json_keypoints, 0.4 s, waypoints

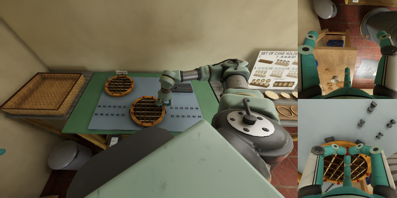R 382 -327 59, 0 0 -100, -85 53 0, 7, tips 0 -11 132, 10 6 132, -11 6 132. L 358 401 317, 0 0 -100, 0 -100 0, 142, tips 0 82 147, 71 -41 147, -71 -41 147. Base. Head -30 53. Camera 89 -37 645, 52 -31 -80, -51 -86 0
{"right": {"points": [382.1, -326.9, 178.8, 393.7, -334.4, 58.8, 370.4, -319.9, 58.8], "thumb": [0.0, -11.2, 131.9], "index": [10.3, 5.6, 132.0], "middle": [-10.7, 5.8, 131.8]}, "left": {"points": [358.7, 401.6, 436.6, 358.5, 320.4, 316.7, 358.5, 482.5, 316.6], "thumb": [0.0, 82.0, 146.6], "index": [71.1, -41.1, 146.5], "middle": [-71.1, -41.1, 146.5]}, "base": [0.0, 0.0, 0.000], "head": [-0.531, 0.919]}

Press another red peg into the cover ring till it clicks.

{"right": {"points": [381.4, -327.2, 167.5, 389.8, -332.6, 47.5, 372.8, -322.1, 47.5], "thumb": [0.0, 2.5, 121.1], "index": [-8.8, -5.3, 114.3], "middle": [8.1, -5.0, 114.3]}, "left": {"points": [358.5, 401.6, 436.6, 358.5, 320.5, 316.7, 358.5, 482.6, 316.6]}, "base": [0.1, 0.0, 0.001]}
